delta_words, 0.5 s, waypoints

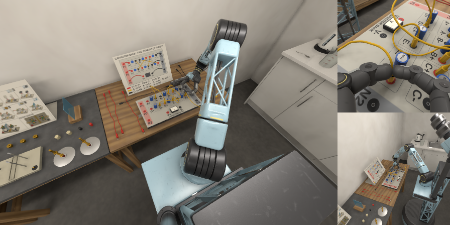R 128 726 680, -50 50 -71, -84 -7 54, 0, tips 0 -14 158, 30 126 156, 0 7 160, -30 127 155. Base. Camera 789, 0 83 56, 100 0 0

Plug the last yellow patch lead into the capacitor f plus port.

R right 3 up 3 away 3 tipaway 0 open 23t500489500i500500500m500514500r500499501 B500500500
